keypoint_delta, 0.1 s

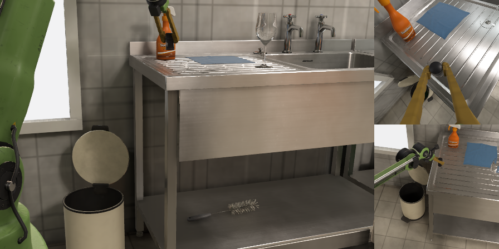R -61 123 1599, 23 79 57, 93 0 -37, 30. Camera 1132, 0 27 96, 100 -2 0

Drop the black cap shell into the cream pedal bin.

R446514494504502497495502500
